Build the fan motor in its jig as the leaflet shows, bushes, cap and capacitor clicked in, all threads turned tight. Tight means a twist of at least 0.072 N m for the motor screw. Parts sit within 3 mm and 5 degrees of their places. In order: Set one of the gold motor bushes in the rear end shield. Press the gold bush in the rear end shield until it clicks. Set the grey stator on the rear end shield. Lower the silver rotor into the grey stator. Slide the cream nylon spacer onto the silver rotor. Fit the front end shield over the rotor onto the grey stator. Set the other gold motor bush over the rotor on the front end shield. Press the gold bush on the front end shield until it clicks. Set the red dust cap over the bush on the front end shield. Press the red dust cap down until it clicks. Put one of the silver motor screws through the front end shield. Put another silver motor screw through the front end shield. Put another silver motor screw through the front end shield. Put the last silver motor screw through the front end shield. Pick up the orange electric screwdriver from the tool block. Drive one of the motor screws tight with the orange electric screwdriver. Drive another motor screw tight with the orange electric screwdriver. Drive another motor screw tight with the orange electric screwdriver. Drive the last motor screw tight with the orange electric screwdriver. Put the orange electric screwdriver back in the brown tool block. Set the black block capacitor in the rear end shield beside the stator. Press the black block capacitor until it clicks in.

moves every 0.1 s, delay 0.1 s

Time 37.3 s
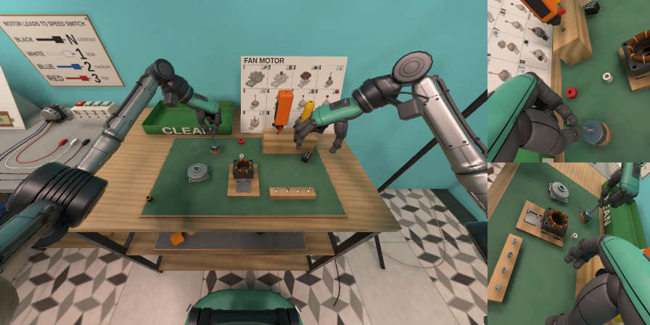C547 R552576337500600500403500526074t515502624i524591625m506591625r490540566l478539560e607568269 L474588369500600500404501471000t515463625i516445627m506456571r490460563l479461557e422564291 E500539

Lt501490497m500500497r500500497l500500498
hold
L500495500m500500497r500499498l500499498
L500487499
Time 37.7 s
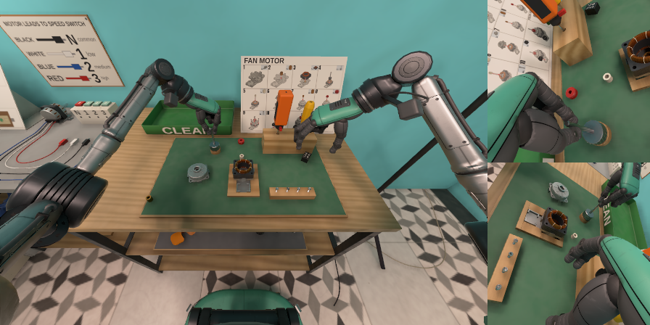C547 R552576337500600500403500526074t515502624i524591625m506591625r490540566l478539560e607568269 L474588369500600500404501471000t515464625i517446626m506456567r490460560l479461554e422564291 E500539

L501479499
L501475499t502489497i501509497m500500498r499499499l500499499
L505472495
L511469488e497490503
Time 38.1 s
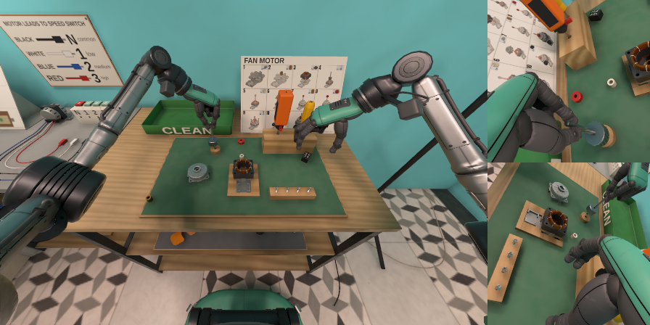C547 R552576337500600500403500526074t515502624i524591625m506591625r490540566l478539560e607568269 L474580369500600500404500471000t515464625i517447626m506456565r490459558l478459553e422561292 E500539

L520472478
L528478469
L534487462
L536494460
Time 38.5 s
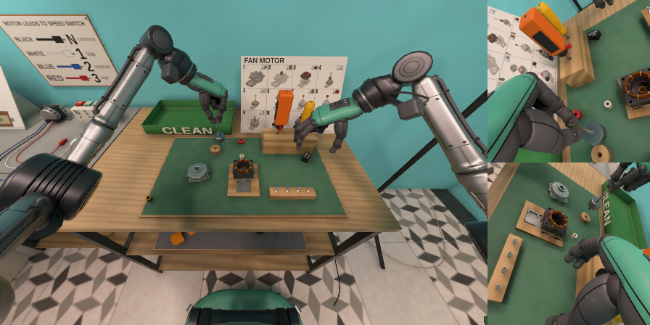C547 R552576337500600499403500526074t515502624i524591625m506591625r490540566l478539560e607568269 L481571361500600501404500470000t515465625i517447626m506456564r490459558l478459552e421560292 E500539

L536501461
L534506463
L528508469499501500500
L521509477
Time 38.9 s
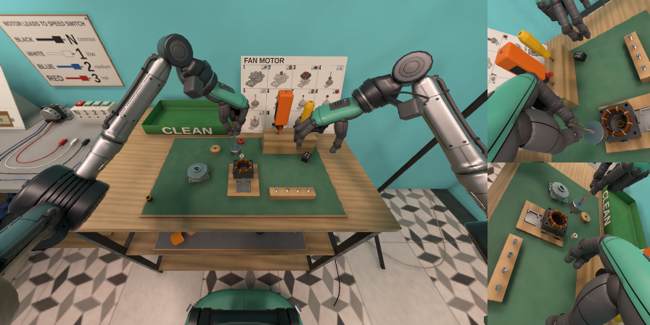C547 R552576337500600499403500526074t515502624i524591625m506591625r490540566l478539560e607568269 L497571344500600501405500470000t515465626i517447626m506456564r490459558l478459552e422565290 E500539

L513506486
hold
hold
hold
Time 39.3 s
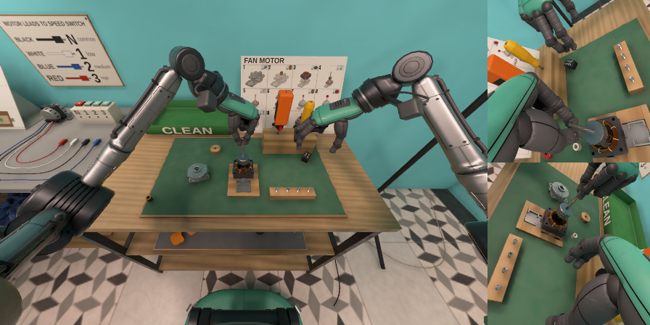C547 R552576337500600500403500526074t515502624i524591625m506591625r490540566l478539560e607568269 L501573339500600500404500471000t515465626i517447626m506456564r490459558l478459552e423568289 E500539

Lt503487496i501507498r500499499
L500500500
L501503500500500501500
L501507501501500502500
